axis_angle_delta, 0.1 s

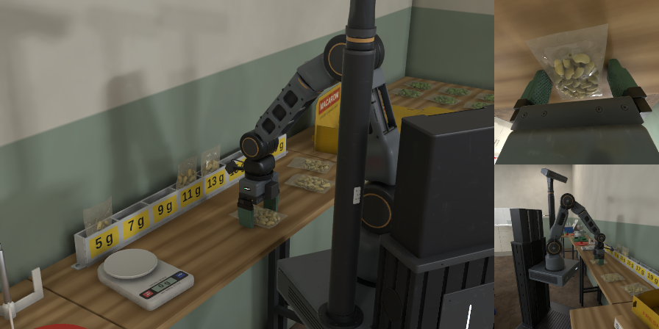R 346 170 16, 0 0 -100, 53 -84 0, 94. Base. Camera -973 732 758, 85 -34 -39, -37 -93 0

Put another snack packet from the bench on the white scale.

position: 0.0 0.0 -0.4; rotation: 0.47 -0.87 0.13 0.1; gripper: 7.0
base: 0.0 0.0 0.0
